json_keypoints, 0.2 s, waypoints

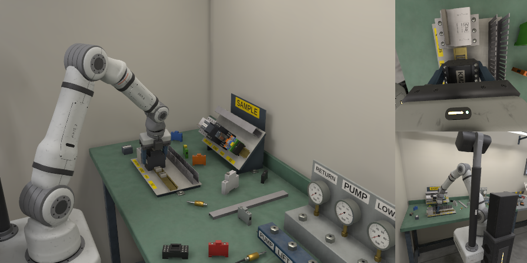R 480 303 930, 0 26 -96, 100 -1 0, 72. Base. Camera 24 -1026 1595, 41 84 -37, 90 -44 -1
{"arm": {"points": [480.0, 271.4, 1045.9, 434.5, 303.5, 930.1, 526.2, 302.4, 930.2]}, "base": [0.0, 0.0, 0.000]}

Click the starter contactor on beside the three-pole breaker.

{"arm": {"points": [479.0, 270.4, 1048.7, 427.1, 302.6, 932.4, 533.7, 301.3, 933.4]}, "base": [-0.1, 0.0, 0.000]}
